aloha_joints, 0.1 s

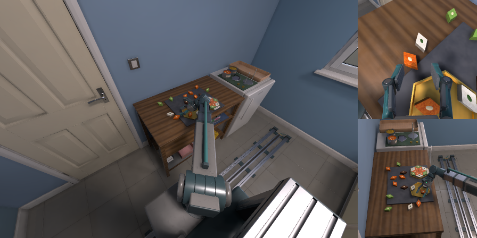R joints 44 84 67 70 46 -82 81, 602 -302 908, 53 47 -70, 73 -67 10, 53. Torso joints 641. Base. Camera 20 126 1629, 55 -37 -75, -56 -83 0
[0.760, 1.464, 0.067, 0.070, 0.799, -1.435, 1.408, 0.55, 0.641, 0.000, 0.000, 0.000]

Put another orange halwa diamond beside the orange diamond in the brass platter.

[0.656, 1.474, 0.062, 0.065, 0.713, -1.397, 1.384, 0.49, 0.641, 0.000, 0.000, 0.000]
